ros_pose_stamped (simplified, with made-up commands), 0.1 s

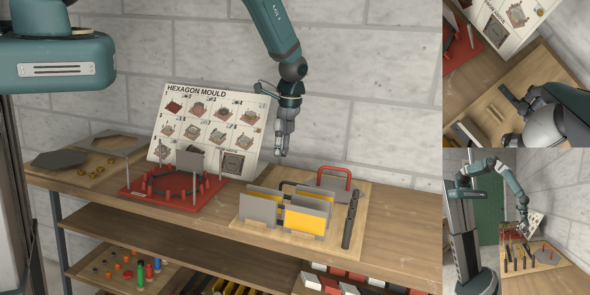R 582 117 168, -38 -47 -80, 49 63 -60, 22, tips 15 35 124, 23 71 98, 5 74 104. Base. Camera 96 -760 553, 32 88 -35, 94 -33 3
pose: {position: {x: 0.5822, y: 0.1166, z: 0.1683}, orientation: {x: -0.310, y: -0.896, z: 0.301, w: 0.106}}
gripper: {position: 0.0221}
thumb: {thumb_x: 0.0154, thumb_y: 0.0353, thumb_z: 0.1242}
index: {index_x: 0.0231, index_y: 0.0711, index_z: 0.0979}
middle: {middle_x: 0.0048, middle_y: 0.0735, middle_z: 0.1041}
base: {forward: 0.0000, left: 0.0000, turn_left: 0.000}

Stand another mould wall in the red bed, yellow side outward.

pose: {position: {x: 0.6173, y: 0.0715, z: 0.1675}, orientation: {x: -0.309, y: -0.896, z: 0.301, w: 0.104}}
thumb: {thumb_x: 0.0155, thumb_y: 0.0356, thumb_z: 0.1242}
middle: {middle_x: 0.0048, middle_y: 0.0736, middle_z: 0.1041}
base: {forward: -0.0001, left: 0.0000, turn_left: 0.000}
